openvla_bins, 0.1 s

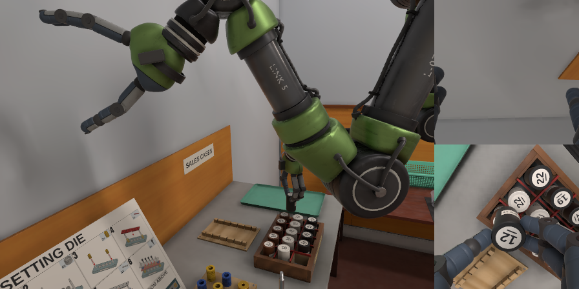R 257 174 993, 6 96 29, 32 26 -91, 27, tips 0 -22 144, 12 23 146, -12 22 146. L -198 -98 397, -98 19 3, 19 94 27, 126, tips 0 75 145, 12 -74 147, -12 -74 147. Base. Camera 604, -6 -96 -28

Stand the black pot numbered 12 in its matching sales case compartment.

125 133 110 128 128 128 25 128 128 128 128 128 128 128 128 128 128 128 128 128 128 128 255 128 128 128 128 128 128 128 128 128 128 128 128
